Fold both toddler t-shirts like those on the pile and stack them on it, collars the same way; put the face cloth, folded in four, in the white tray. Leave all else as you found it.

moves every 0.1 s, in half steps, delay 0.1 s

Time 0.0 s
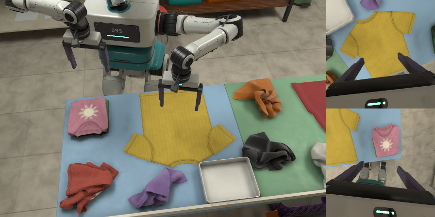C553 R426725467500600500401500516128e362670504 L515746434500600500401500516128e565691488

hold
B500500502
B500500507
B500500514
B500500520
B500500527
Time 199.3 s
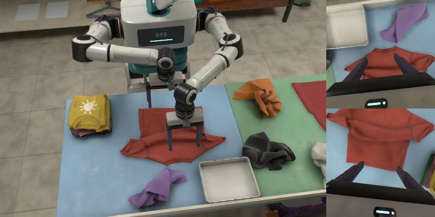C553 R503763449499600498400499491125e427691458 L518766397502598480401499485099e564700470

R529534511 L482532496
R514542503502498499500 L490534497498502501500
R505544502 L497532499
R503538501 L498526501
R500520500 L500514500
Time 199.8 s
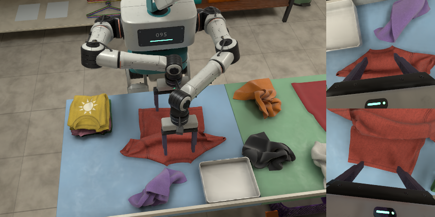C553 R509773452499600500401499488125e435696456 L515774397502598479401500488099e561705468

R499506498 L500504500
hold
R500500500
hold
R501508502500504500500 L499508498502500499500
R501518502500510500500 L498516494504500501500
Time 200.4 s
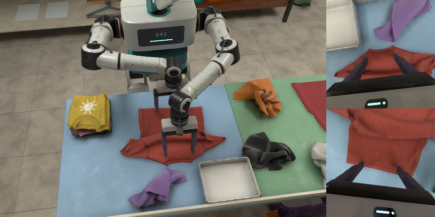C553 R509775451500600500401500488125e435698455 L515775397502598479401500488099e562705468

R499524503500512500500e502500499 L495522493504500501500
R499522503500510500500 L496520495504500501500
R499512504500506500500 L499510498
L500504500
R500500500
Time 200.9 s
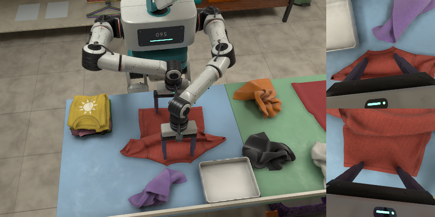C553 R509780452499600500400499496125e435698455 L514779395502598483401500487099e558709467

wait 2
L500502500
R500502500
L499502498
R500502500 L499502498
R500502500 L500504500
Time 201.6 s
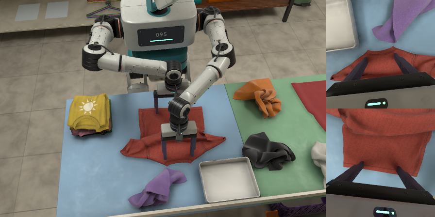C553 R509780452499600500400499496125e435699455 L514780395502598483401500487099e558709467

hold
R500502500 L500504500
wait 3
R499502504
R499502509
R497502514500498500500
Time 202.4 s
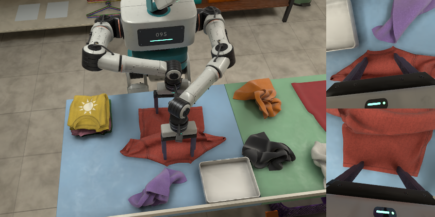C553 R508781453500600500400500496125e435699455 L514780395502598482401500487099e558709467

R497502520
R496502525500496500500
R496502525
R494502525500498500500
R495502527500496500500
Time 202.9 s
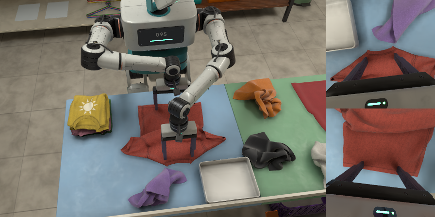C553 R507781459500600500400500494125e434697455 L514780395502598482401500487099e558709467

R495502527
R495504527503498501500
R495504527503498501500
R495504527502496499500
R495504527500496500500
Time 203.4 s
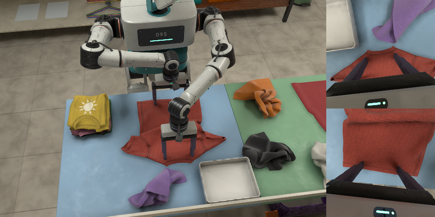C553 R506781466500600500400500491125e434697455 L514780395502598482401500487099e558709467

R497504527
R498504529503496501500
R495504527
R496504523500498500500
R497504520500498500500
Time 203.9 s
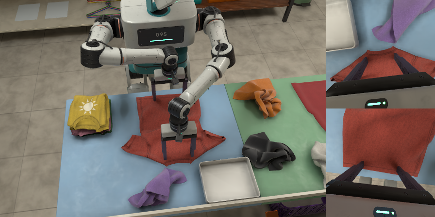C553 R505781473500600500401500488125e434696456 L514780395502598482401500487099e558709467

R498504518
R497504514
hold
R499504503
hold
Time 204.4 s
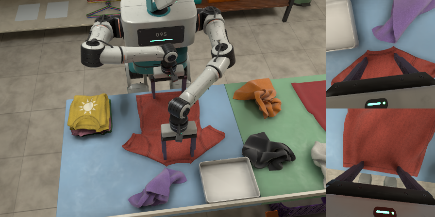C553 R505781476500600499401500488125e435695456 L514780395502598482401500487099e558709467

hold
hold
R501488502 L500488500
R501470502 L501472502
R503456501502498499500 L504458505500502500500
R504454501502500499483 L507454508502502499488
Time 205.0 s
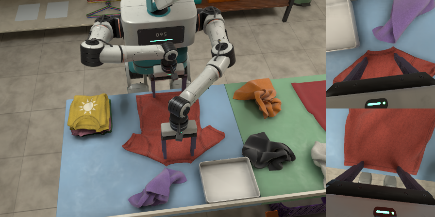C553 R505778476500600500401500488125e434694456 L514777395502598483401500487099e558708467

R511468502 L517464513504500501500
R521484505500500500466 L531476521506500500477
R534492505 L547484530507500502500
R543494506500500500460 L561488538507500502488
R552494509500500500463 L573490544507500502500
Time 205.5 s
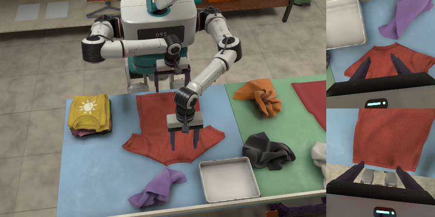C553 R510770477500600501401500487100e440691458 L523768401501599487401500488067e570702470

R555496510500500500467 L580490545509500501488
R555498510e553496512 L583494546508500499500
R554498508500500500486 L580496545508500499491
R550500507 L575500541509500501500
R543506508499500498494 L566506536509500501495e551498530
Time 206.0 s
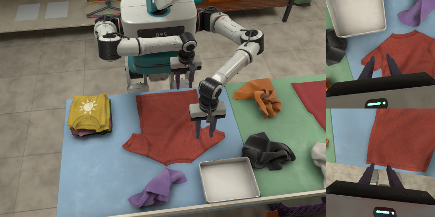C553 R525769480499600501401499487042e455691461 L544766414501600493401500488043e591701479

R536520506 L555520529509500501500
R527532505499500498497 L544530522508500499500
R520534503 L534534517506500500500
R514526503 L526526512504500501500
R507512502 L515514505
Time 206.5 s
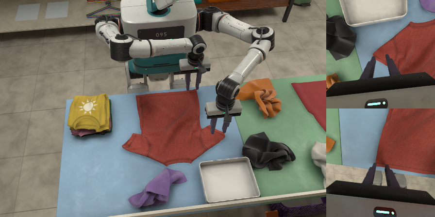C553 R533775481500600501401500487033e461694462 L556772420500600499401500489038e598703483

R503504501 L503504501502500499497
hold
hold
hold
hold
